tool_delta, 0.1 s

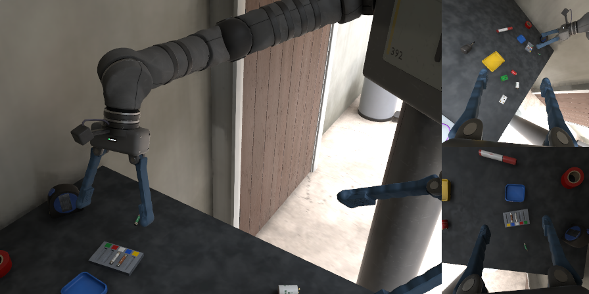R -201 533 607, -13 93 -34, -93 0 36, 124. L 165 381 362, -68 67 28, 3 -36 93, 124. Camera 647, 0 54 84, 100 0 0

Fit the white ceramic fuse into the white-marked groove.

R499501499500500500501 L500500500500500500500
